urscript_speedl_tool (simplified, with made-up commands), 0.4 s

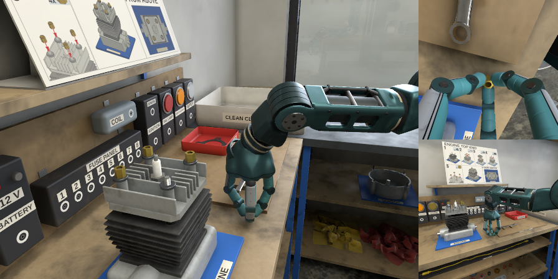R 69 368 515, 0 100 -1, 81 0 -58, 8, tips 0 -13 152, 11 6 152, -10 6 152. Base. Camera 1231, -1 37 93, 100 4 0

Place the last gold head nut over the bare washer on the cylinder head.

speedl(in_tool([-0.009, -0.002, -0.181, 0.02, 0.02, -0.28]), a=5)
rq_move(255)
set_thumb([0.000, 0.000, 0.000])
set_index([0.000, 0.000, 0.000])
set_middle([0.000, 0.000, 0.000])
set_base([0.000, 0.000, 0.000])
